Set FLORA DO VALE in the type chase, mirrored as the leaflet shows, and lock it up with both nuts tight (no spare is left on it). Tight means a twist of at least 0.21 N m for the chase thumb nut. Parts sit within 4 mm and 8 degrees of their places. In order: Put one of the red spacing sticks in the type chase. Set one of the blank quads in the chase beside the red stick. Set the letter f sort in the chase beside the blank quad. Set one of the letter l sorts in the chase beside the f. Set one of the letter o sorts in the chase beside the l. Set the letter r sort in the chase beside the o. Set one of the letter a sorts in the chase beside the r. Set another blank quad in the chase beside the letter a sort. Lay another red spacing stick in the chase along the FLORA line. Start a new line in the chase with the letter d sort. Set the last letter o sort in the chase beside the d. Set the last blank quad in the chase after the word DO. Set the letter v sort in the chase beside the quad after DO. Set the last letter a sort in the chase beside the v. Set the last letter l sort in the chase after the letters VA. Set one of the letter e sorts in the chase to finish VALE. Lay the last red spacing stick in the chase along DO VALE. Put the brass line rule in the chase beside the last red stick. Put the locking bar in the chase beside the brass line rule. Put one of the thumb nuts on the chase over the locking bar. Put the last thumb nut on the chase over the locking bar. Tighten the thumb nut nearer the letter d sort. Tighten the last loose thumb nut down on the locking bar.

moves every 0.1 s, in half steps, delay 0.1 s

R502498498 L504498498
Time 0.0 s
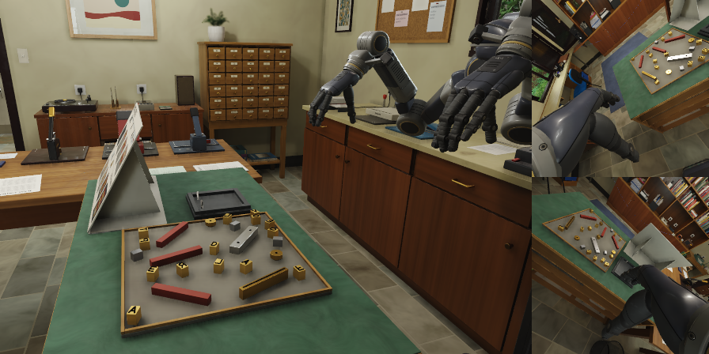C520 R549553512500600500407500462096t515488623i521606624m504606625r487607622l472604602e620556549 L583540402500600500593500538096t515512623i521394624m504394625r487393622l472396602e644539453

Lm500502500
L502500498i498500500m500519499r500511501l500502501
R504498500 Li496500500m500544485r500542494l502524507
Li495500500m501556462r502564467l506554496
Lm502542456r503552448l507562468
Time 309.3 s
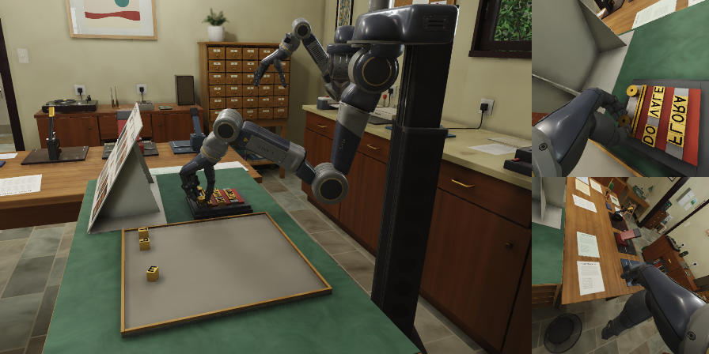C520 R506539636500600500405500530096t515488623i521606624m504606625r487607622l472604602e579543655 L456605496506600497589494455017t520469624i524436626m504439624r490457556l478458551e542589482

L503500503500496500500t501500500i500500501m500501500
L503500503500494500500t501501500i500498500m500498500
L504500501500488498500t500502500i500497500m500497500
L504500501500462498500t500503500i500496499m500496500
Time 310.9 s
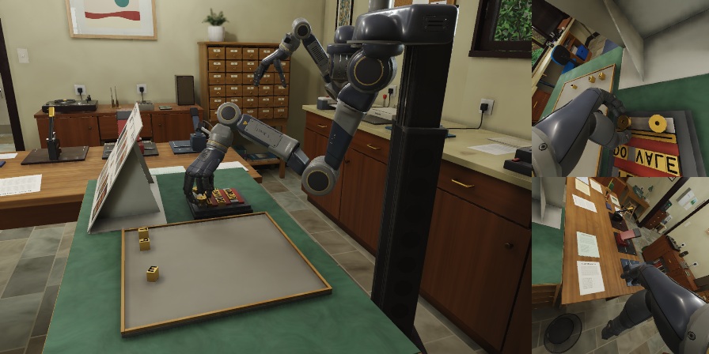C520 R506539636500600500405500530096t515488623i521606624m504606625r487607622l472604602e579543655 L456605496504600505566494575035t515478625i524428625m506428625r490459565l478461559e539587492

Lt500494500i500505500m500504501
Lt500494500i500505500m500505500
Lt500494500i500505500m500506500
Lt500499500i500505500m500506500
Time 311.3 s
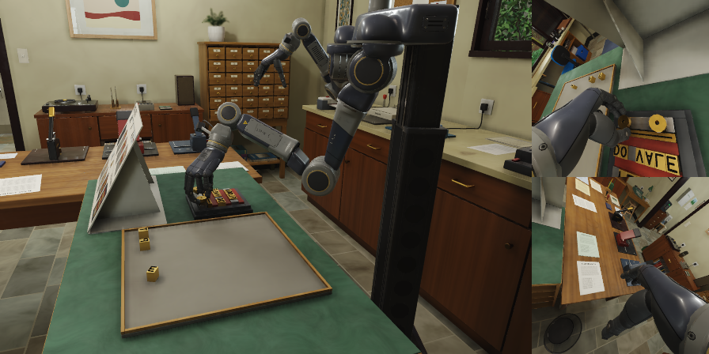C520 R506539636500600500405500530096t515488623i521606624m504606625r487607622l472604602e579543655 L456605497504600505566494575025t515473625i524433625m506432625r490460566l478461559e539587492

Li500505500m500505500
Li500501500m500506500
Lt501487497i499505499m500504498r500500499
Lt502475493i498509497m500508496r500500497l501500498
Lt503471490i498512496m500510495
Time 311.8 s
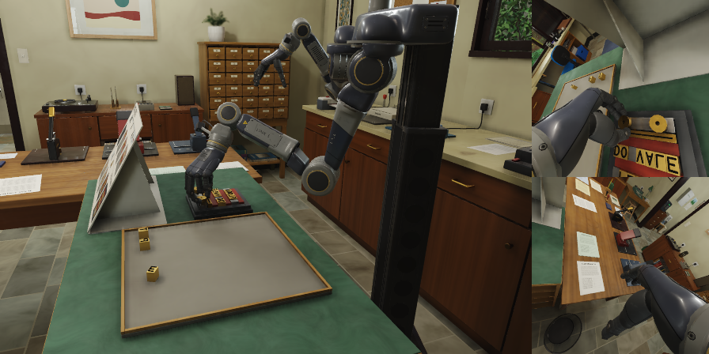C520 R506539636500600500405500530096t515488623i521606624m504606625r487607622l472604602e579543655 L456605496504600505566494575020t515472625i524436626m506437626r490460565l478461559e539587492

L502500498500504500500t502478493i499510497m500508496r500500497l501500497
L500500498502522500500m499509496r500500497
L500500498502540500500i498511496l500500498
L500500500500550500500t502476492i498512496m499510496r500500497l500500498
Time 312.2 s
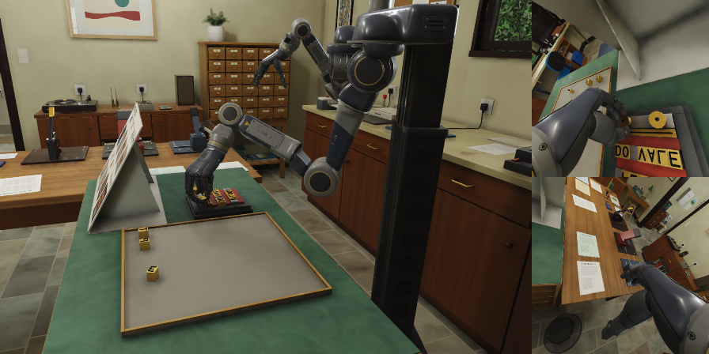C520 R506539636500600500405500530096t515488623i521606624m504606625r487607622l472604602e579543655 L457605496505600505574493567018t516471625i524436626m506438625r490460561l479460556e540587491

L500500500500552500500t501474490i498514495l500500498
L500498500500554500500t499471488i498516494m500510495r500499497l500499498
L500498500500552502500l500499498
L500498500502552502500t495473489l500499498
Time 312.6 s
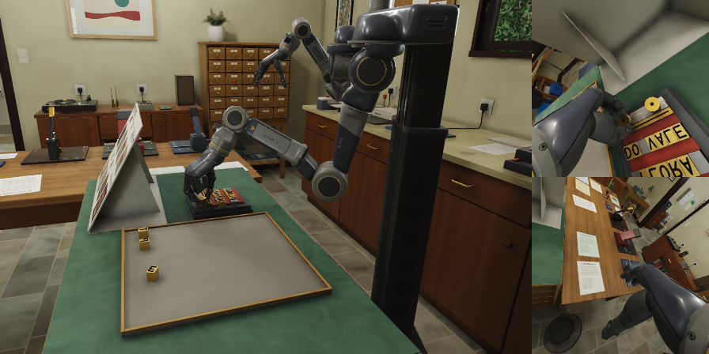C520 R506539636500600500405500530096t515488623i521606624m504606625r487607622l472604602e579543655 L457605496507600502594493533016t522469624i524435625m505439625r490460558l479460553e545589487

L500498502502554500500t492474490r500499498l500499498
L497498503502554500500
L499496504502550500500t488475490i497518494r499499499l500499499
L499496504502532502500
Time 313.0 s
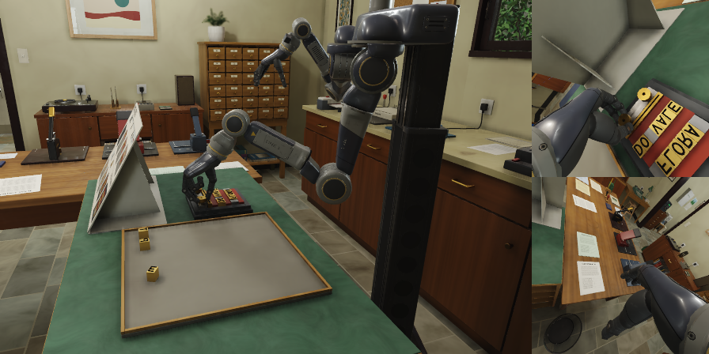C520 R506539636500600500405500530096t515488623i521606624m504606625r487607622l472604602e578543655 L457605496507600500600493496015t525467624i524435625m504441624r490459556l478459551e546589485

Lt486475490r499498500
Lt485475489m502507496
Lt484475489r500499499
hold
